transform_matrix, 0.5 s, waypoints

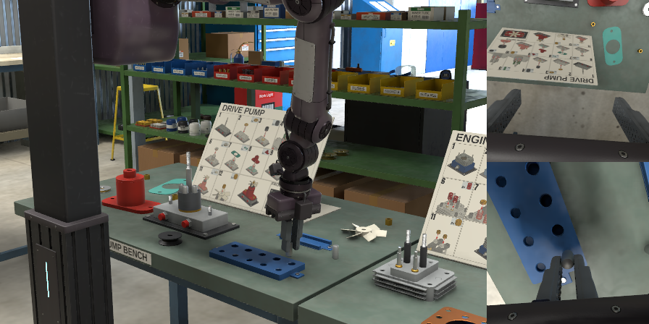R 190 -391 56, 4 12 -99, 96 -28 0, 14. L 504 89 550, 0 0 -100, 0 100 0, 110. Base. Camera -908 -1270 574, 71 66 -23, 68 -74 -1
right matrix: 0.274 0.961 0.036 0.190 0.954 -0.277 0.115 -0.391 0.120 0.002 -0.993 0.056; gripper: 0.014
left matrix: -1.000 0.000 -0.002 0.504 0.000 1.000 0.002 0.089 0.002 0.002 -1.000 0.550; gripper: 0.110
base: 0.000 0.000 0.000

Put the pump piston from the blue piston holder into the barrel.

right matrix: -0.257 0.966 -0.032 0.237 0.959 0.259 0.117 -0.256 0.122 -0.001 -0.993 0.111; gripper: 0.010
left matrix: -1.000 0.000 -0.002 0.504 0.000 1.000 0.000 0.089 0.002 0.000 -1.000 0.550
